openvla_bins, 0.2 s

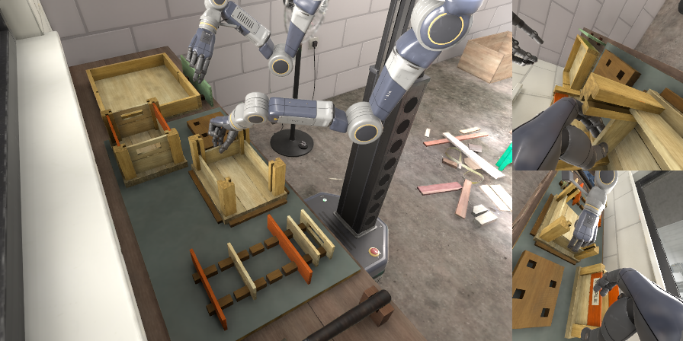R -195 -333 1126, -40 68 62, 3 68 -73, 61, tips 15 9 124, 24 84 126, 6 84 125, -10 40 66, -22 39 60. L -118 -79 1075, -38 78 50, 46 63 -62, 14, tips 14 -31 124, 24 -60 125, 7 -60 126, -10 -43 56, -22 -42 51. Base. Camera 1550, -1 -73 -68

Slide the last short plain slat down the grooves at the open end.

128 128 128 128 128 128 161 128 128 128 128 128 128 128 128 128 128 128 128 128 128 128 128 115 116 128 128 128 64 128 127 128 128 127 128 128 128 128 128 128 131 128 128 130 128 128 128
